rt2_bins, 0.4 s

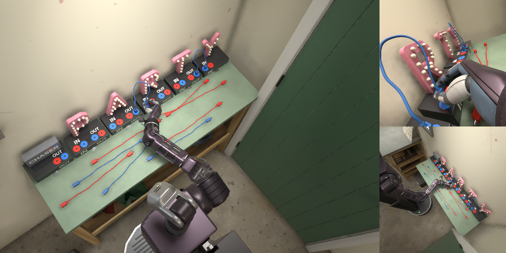R 592 -281 927, 93 -2 -37, 1 -100 8, 7, tips 13 28 105, 20 45 106, 6 48 105, -9 36 47, -18 35 43. Base. Camera -16 138 2285, 26 -34 -90, -62 -78 11

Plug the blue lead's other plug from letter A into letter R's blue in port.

0 128 129 119 129 129 134 255 128 128 128 128 128 128 128 128 128 128 128 128 128 128 128 128 128 128
